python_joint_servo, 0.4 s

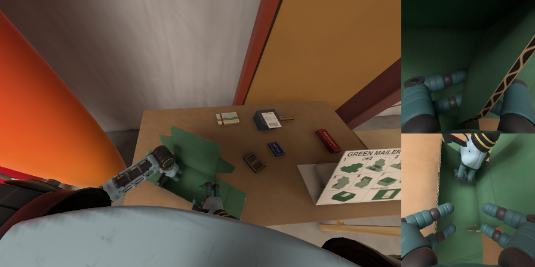R joints -32 32 -58 133 -33 -45 78, 208 30 120, 55 53 -65, 83 -27 49, 38, tips 18 -27 112, 19 27 111, -19 27 112, -19 -27 111. L joints -9 33 -33 112 23 -88 -64, 289 194 -6, -4 1 -100, 23 97 0, 0, tips 19 6 108, 19 -9 108, -19 -5 106, -19 10 107. Torso joints 774. Base. Head 10 57. Camera 118 12 701, 54 9 -84, 17 -98 0
right.servo_j([-0.556, 0.551, -1.020, 2.324, -0.574, -0.782, 1.354])
right.gripper.move(0.038)
right.move_thumb(0.018, -0.027, 0.112)
right.move_index(0.019, 0.027, 0.111)
right.move_middle(-0.019, 0.027, 0.112)
right.move_ring(-0.019, -0.027, 0.111)
left.servo_j([-0.152, 0.576, -0.572, 1.958, 0.401, -1.536, -1.122])
left.gripper.move(0.000)
left.move_thumb(0.019, 0.006, 0.108)
left.move_index(0.019, -0.009, 0.108)
left.move_middle(-0.019, -0.005, 0.106)
left.move_ring(-0.019, 0.010, 0.107)
torso.move(0.774)
base.move(0.000, 0.000, 0.000)
head.move(0.174, 0.996)

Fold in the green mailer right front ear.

right.servo_j([-0.294, 0.909, -1.259, 2.429, -0.372, -0.658, 0.807])
right.move_index(0.019, 0.028, 0.111)
left.servo_j([-0.152, 0.574, -0.573, 1.944, 0.404, -1.528, -1.127])
left.move_thumb(0.019, 0.003, 0.106)
left.move_index(0.019, 0.000, 0.101)
left.move_middle(-0.019, 0.000, 0.103)
left.move_ring(-0.019, 0.009, 0.109)
